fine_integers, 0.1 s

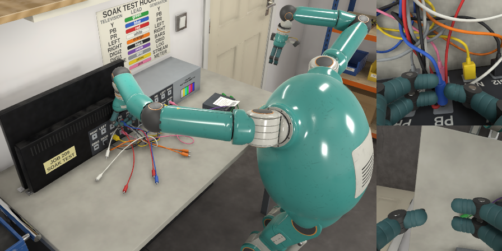R 340 -405 1051, 11 2 -99, -25 97 -1, 26, tips 0 -22 130, 12 21 131, -12 21 130. L 638 284 931, 10 -4 -99, 20 98 -2, 5, tips 0 14 130, 12 -9 130, -12 -8 132. Base. Camera -332 1072 1785, 51 -64 -57, -78 -63 1
34014,-40475,105147,-3805,30089,103,2614,0,-2219,12955,1151,2112,13065,-1152,2099,13039,63830,28435,93051,3021,30183,-398,497,0,1350,12975,1152,-899,12996,-1151,-814,13238,0,0,0

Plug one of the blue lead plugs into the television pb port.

34212,-40488,105071,-3807,30107,109,2640,0,-2190,12962,1151,2076,13049,-1152,2099,13030,65086,28330,93248,2988,29877,-498,0,0,-131,11978,1152,206,12389,-1151,625,12346,-13,0,2
